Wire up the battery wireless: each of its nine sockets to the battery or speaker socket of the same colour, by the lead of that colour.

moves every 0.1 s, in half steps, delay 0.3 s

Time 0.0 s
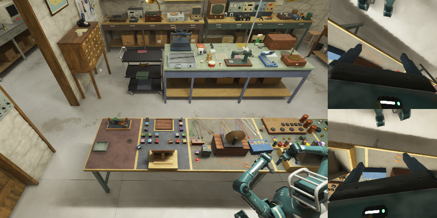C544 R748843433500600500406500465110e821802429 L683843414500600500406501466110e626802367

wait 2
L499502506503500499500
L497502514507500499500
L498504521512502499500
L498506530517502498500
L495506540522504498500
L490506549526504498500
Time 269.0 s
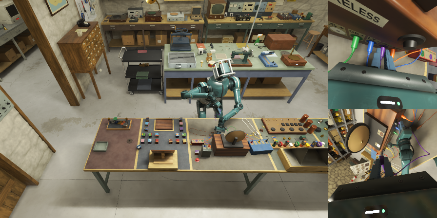C544 R640824563548579462457559568011e554808619 L648910544474573437405468502011e720865626

hold
L501500480
L502500492
L501500498
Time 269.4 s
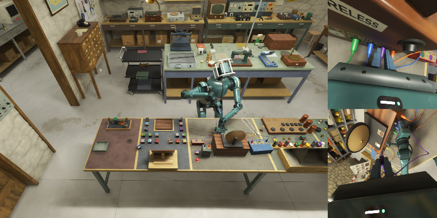C544 R640824563548579462457559568011e554808619 L648910543474574438405468502011e718863626

L501500503
L501500503
hold
hold
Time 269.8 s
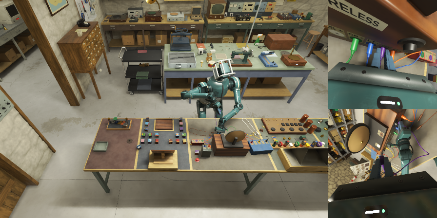C544 R640824562548579462457559569011e553808619 L648910543474573436405468502011e720864626

hold
hold
L501500503500500500511
hold
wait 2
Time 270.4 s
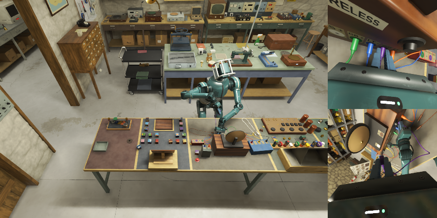C544 R640824562548579462457559569011e553808619 L648910543474572436405468502011e720865626

R493508496504506497500 L503492508
R480524492505514494500 L509474522e529492497
R461544484509524487500 L516452538e547486495
R440566476513536480500 L522432554
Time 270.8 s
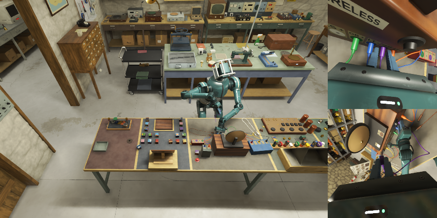C544 R640824562548579462457559569011e553808619 L648910543474572436405468502022e720865626

R427582471517544475500 L529418562
R421586470519548472500 L537412564503498499500
R419588469520548470500 L556416556506494497509
R421588470520548470500 L578428545513492493500
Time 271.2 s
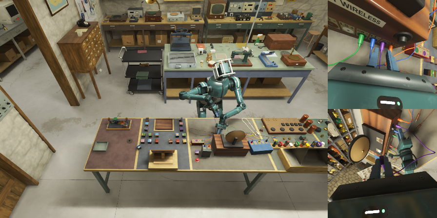C544 R632833559548577459476557579011e548815624 L651900551474572435405468503022e730863626

R422588468520548470500 L594438535515490492500
R420588467521546468500 L602444533515490492500
R419588469519546467500 L606450535514490491500
R419588469519546467500 L608452536514488491500
